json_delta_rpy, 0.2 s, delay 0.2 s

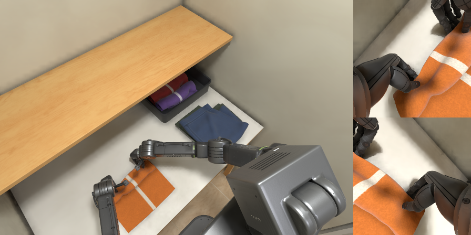R 550 9 21, -21 6 -98, 97 17 -20, 16, tips 12 12 105, 18 42 105, 3 41 106, -10 38 102, -23 40 92. L 533 163 20, -21 -5 -98, -96 17 20, 2, tips 13 -23 104, 17 -38 104, 3 -38 103, -11 -39 103, -23 -40 92. Base. Camera 130 185 1078, 39 -40 -83, -69 -73 3

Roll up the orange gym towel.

{"right": {"grip": 0.00, "thumb": {"thumb_x": 3.1, "thumb_y": 20.8, "thumb_z": -16.5}, "index": {"index_x": -1.5, "index_y": -12.2, "index_z": -7.9}, "middle": {"middle_x": 0.5, "middle_y": -7.2, "middle_z": -4.1}}, "left": {"grip": 0.00, "thumb": {"thumb_x": 0.1, "thumb_y": -1.2, "thumb_z": -0.7}, "middle": {"middle_x": 0.3, "middle_y": 2.1, "middle_z": -0.1}}}
